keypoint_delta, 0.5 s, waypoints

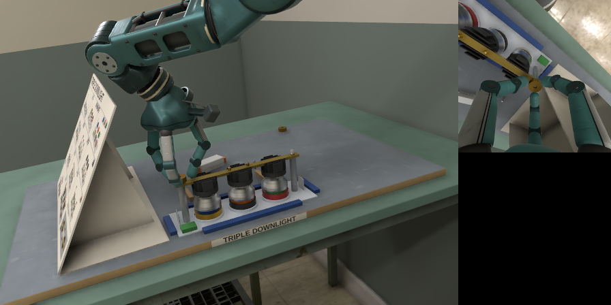R -123 283 655, -1 100 0, -89 -1 -45, 27, tips 0 -23 152, 18 11 151, -18 11 151. Base. Camera 1219, -4 36 93, 99 11 0

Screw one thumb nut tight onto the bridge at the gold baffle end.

R497498499484499526521500472t500498501i504502501m497502502 B500500500
